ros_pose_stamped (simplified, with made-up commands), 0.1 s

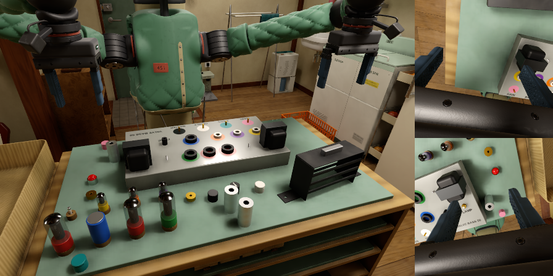R 744 -263 260, -1 0 -100, -11 -99 0, 69. L 769 370 258, 0 0 -100, 0 -100 0, 110. Base. Camera 1303 -129 470, -83 22 -51, 25 97 0
right_pose: {position: {x: 0.7440, y: -0.2629, z: 0.2599}, orientation: {x: 0.998, y: -0.055, z: -0.004, w: 0.001}}
right_gripper: {position: 0.0689}
left_pose: {position: {x: 0.7690, y: 0.3700, z: 0.2582}, orientation: {x: -1.000, y: 0.000, z: 0.002, w: 0.000}}
left_gripper: {position: 0.1100}
base: {forward: 0.0000, left: 0.0000, turn_left: 0.000}

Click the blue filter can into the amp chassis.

right_pose: {position: {x: 0.7887, y: -0.2608, z: 0.2282}, orientation: {x: 0.994, y: -0.107, z: -0.001, w: 0.000}}
right_gripper: {position: 0.0491}
left_pose: {position: {x: 0.7679, y: 0.3701, z: 0.2594}, orientation: {x: -1.000, y: 0.000, z: 0.001, w: 0.000}}
